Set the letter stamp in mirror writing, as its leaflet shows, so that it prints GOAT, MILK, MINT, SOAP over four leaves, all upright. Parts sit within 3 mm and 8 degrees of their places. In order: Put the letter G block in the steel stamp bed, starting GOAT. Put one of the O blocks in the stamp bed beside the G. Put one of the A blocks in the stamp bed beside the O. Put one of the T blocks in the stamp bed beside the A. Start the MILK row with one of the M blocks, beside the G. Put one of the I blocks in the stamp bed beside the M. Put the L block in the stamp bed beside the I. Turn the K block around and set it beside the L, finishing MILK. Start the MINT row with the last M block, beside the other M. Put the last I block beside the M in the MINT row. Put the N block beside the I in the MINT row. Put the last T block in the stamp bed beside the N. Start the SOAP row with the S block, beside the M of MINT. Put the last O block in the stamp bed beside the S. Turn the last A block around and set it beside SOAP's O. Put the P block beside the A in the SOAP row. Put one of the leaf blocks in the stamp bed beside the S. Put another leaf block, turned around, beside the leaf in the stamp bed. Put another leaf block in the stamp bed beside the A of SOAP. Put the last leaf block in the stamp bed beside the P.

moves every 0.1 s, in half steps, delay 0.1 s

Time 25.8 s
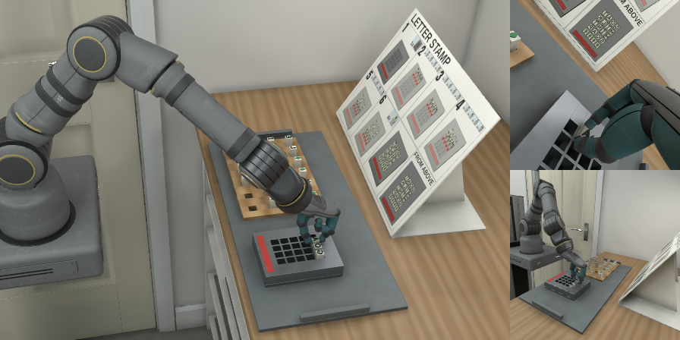C539 R535715472500600500598500519008t513524605i514550606m505538553e445632491

R500476503i499511499
R491472517t499496500m500499507
R479478536t500499500i500504500
R462484559i500501500m500500505
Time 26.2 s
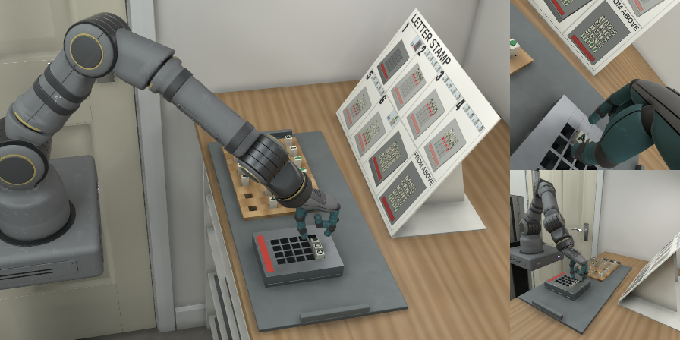C539 R534711474500600500598500519018t512518605i513561605m505536559e443631492

R449488580
R441490595501498501500m500500502
R435492607
R434496611
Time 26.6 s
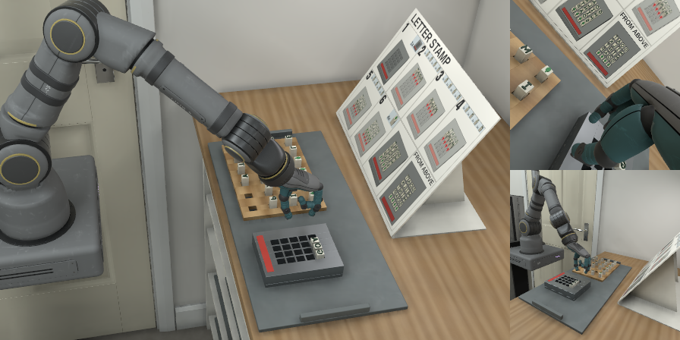C539 R526710487500600500598500519018t513518605i513561605m505536562e434625495

R432498612500498500500
R432502612500498500500
R432506612
R432510612
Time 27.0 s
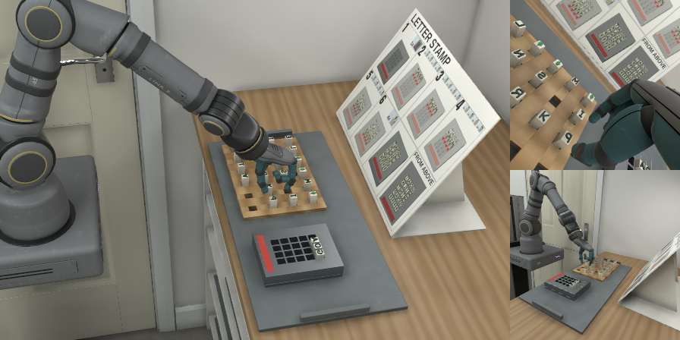C539 R515710504500600500598500520018t513518605i513561605m505536562e423621497

R432514609501498501500
R437516602
R444516590501498501500
R458514569
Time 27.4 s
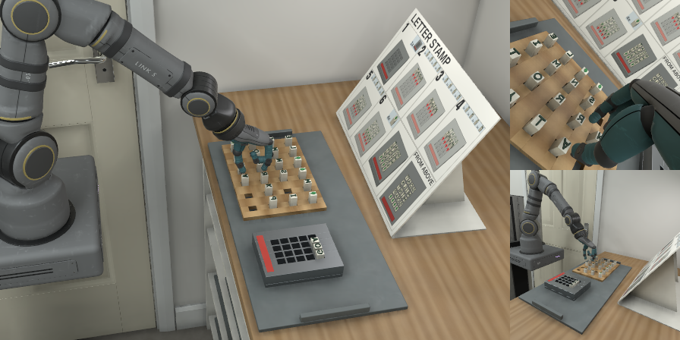C539 R505712520500600500598500521018t513518605i513561605m505536562e417620499

R471508548
R482504528
R491502514
hold
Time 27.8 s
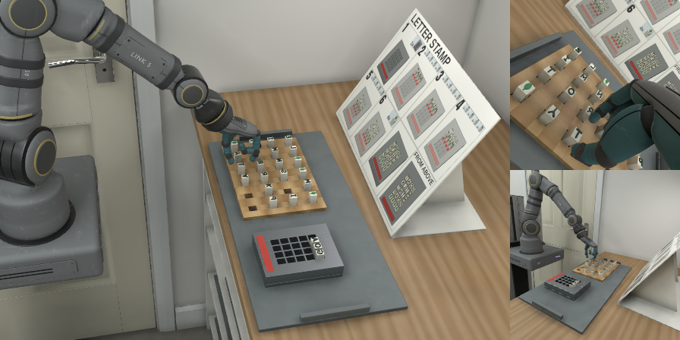C539 R501713527500600500598500521018t513518605i513561605m505536562e415620501

hold
R501500499
hold
hold
R501510499t500503500i500498500
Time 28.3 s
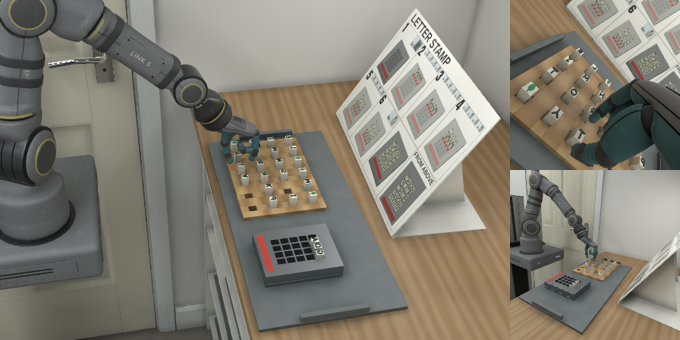C539 R501713527500600500598500521018t513518605i513561605m505536562e415620501

R501518499t500505500i500496500
R503522497t500505500i500496500
R503518497t500505500i500496500
R501512499t500505500i500496500
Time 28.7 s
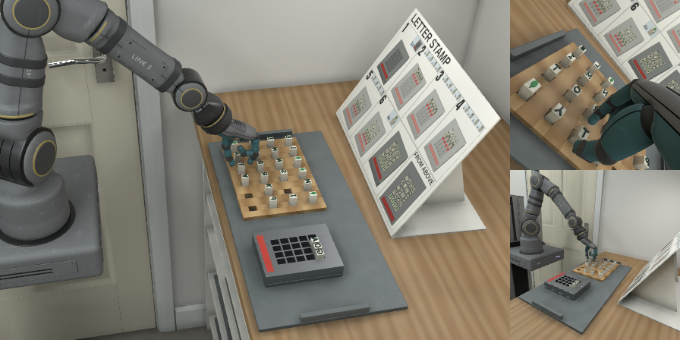C539 R501716527500600500598500521012t513522605i513558605m505536562e416620502

Rt500504500i500496500
Rt500504500i500495500
Rt500504500i500495500
Rt500505500i500495500
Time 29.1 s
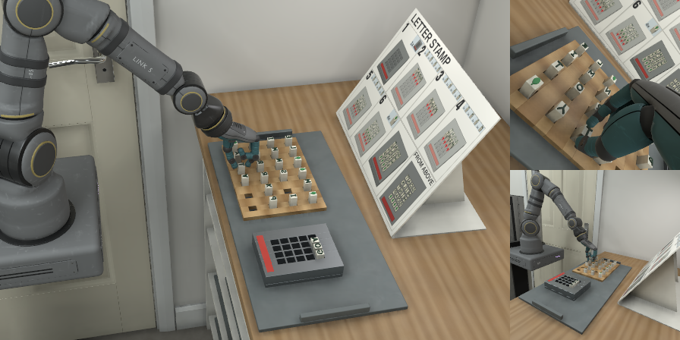C539 R501717527500600500598500521005t513527605i513552605m505536562e417621503

R501498499t500505500i501495500
R501486499t500503499i500496499
R503474497t500507497i501493497m500500498
R506454495t501511496i502489496m500500497
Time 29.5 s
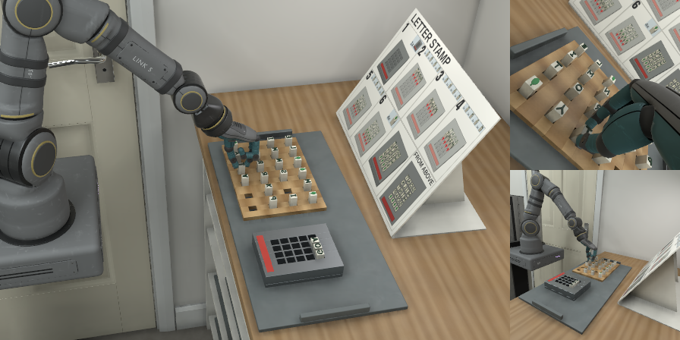C539 R501715527500600500598500521003t513528605i513551606m505536562e416620502

R510444485i502490496
R521448467t501512496m500500497
R535462446i501490496m500500497
R550474421i501490497
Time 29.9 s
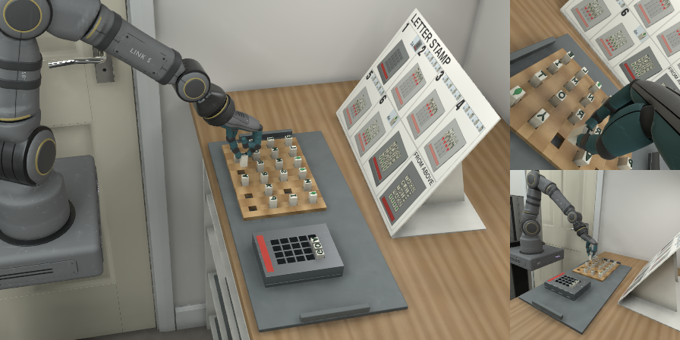C539 R503708524500600500598500521002t513529604i514550605m505536558e414619499

R562480402
R569484389500502500500m500500497
R572486384e552514512
R574490382
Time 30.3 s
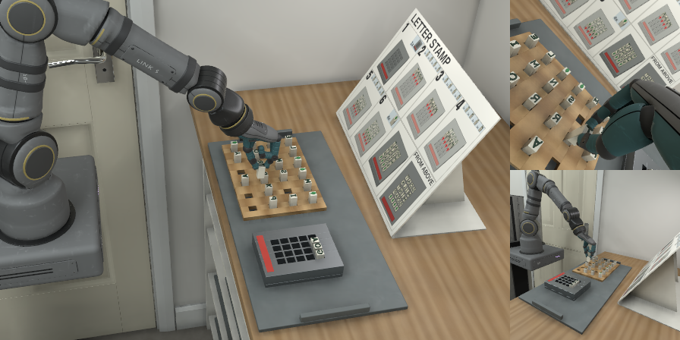C539 R513705508499600500598501520002t513530604i513551605m505537555e420620498

R574494382499502499500
R575498381t502510497i502489496m500501499
R572504384
R568506394
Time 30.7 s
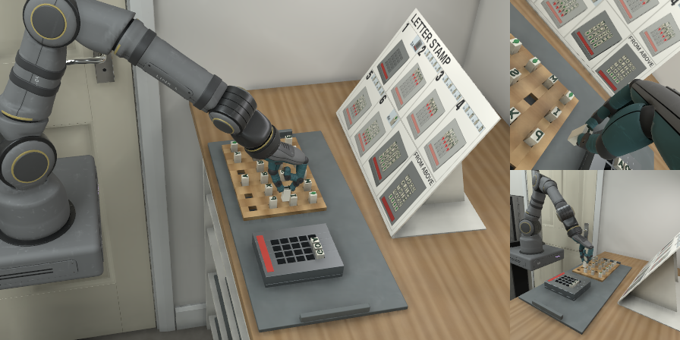C539 R523704492499600500598501519002t513529604i513550605m505537554e428623499

R560508406501502499500
R545508428
R530508447
R517514471
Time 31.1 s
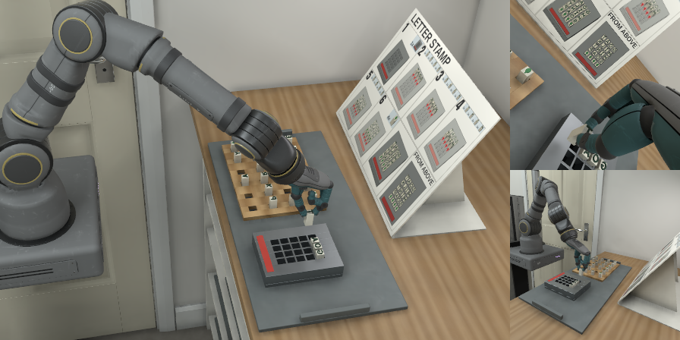C539 R533706477500600500598500519002t513529604i513550605m506537553e441629496

R509520486
R503518494
hold
R500506500
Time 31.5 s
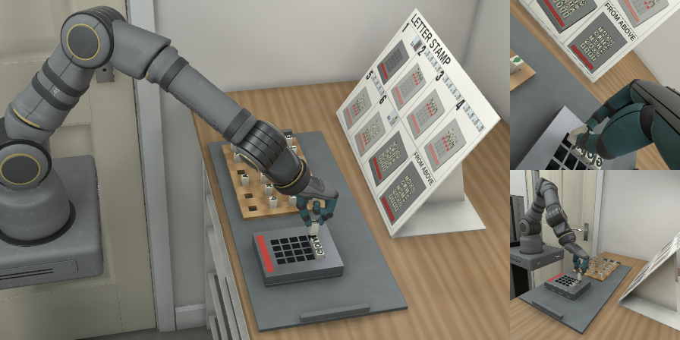C539 R534708475500600500598500518002t513529604i513550605m506537553e443630495

R500502500
hold
hold
R500502500500496500500
R500506500500492500500
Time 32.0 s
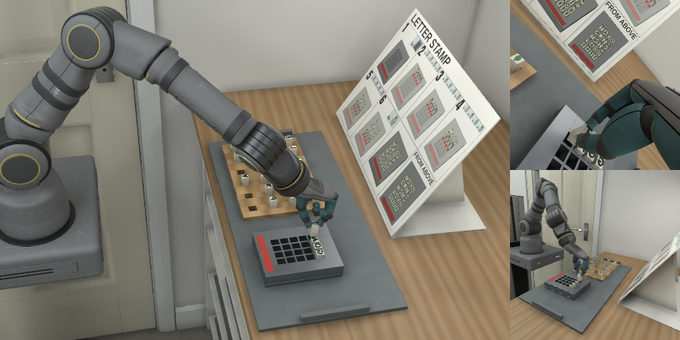C539 R534709475500600500598500519002t513529604i513550605m506537553e443631495

R499512499
R500518497
R499526499
R500530500
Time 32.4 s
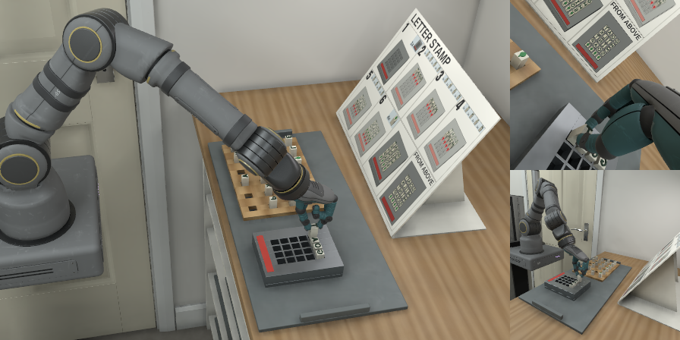C539 R534711475500600500598500522002t513529604i513550605m506537553e444631494

R500524500
hold
hold
R500502500
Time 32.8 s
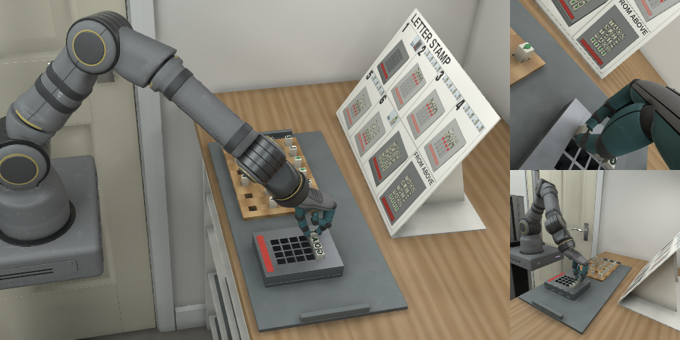C539 R534714475500600500598500522002t513529604i513550605m506537553e445632494

hold
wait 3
R501500499t500505498i501495498
R501502499t501500500i500499500
Rt500499500i500501500
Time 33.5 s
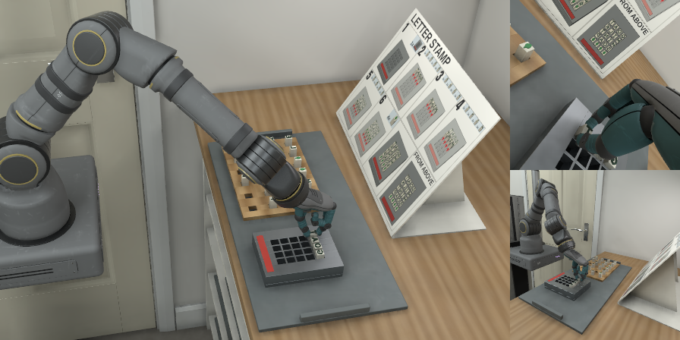C539 R534714475500600500598500522003t513528604i513551605m506537553e445632494

R500502500t500499500i500502500
Rt500498500i500502500
R500498500t500497500i500503500
R500486500t500491500i500508500m500500502
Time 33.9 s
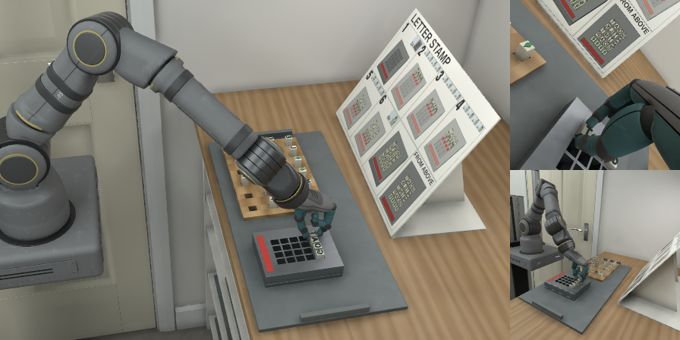C539 R534715475500600500598500522007t513526604i513553605m506537553e445632494

R501476504m500498504
R502472523t499494500i499505500m500499506
R501476548i499502500m500499506
R501482581m500501505
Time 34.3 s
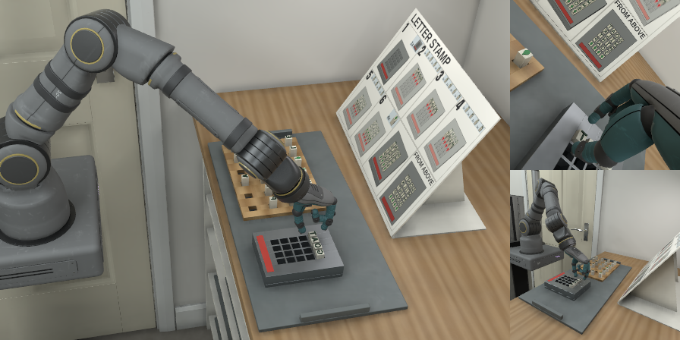C539 R534711478500600500598500522017t513519605i513560605m506536559e443631495

R502486610e477492549
R502494632
R503504642
R502512635
